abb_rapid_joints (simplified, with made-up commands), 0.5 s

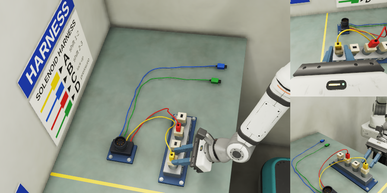R joints -33 31 122 56 -38 -27, 618 225 110, 84 -7 -54, -8 -100 0, 34. Torso joints 527. Camera 504 785 1210, 18 -57 -80, -98 -16 -12
MoveAbsJ [-32.8,30.8,121.8,55.8,-38.1,-27.1], v10, fine, tool0;
g_MoveTo 33.7;
Set_torso [526.8];

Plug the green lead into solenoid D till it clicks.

MoveAbsJ [-21.0,20.5,129.0,41.4,-13.8,-21.4], v150, fine, tool0;
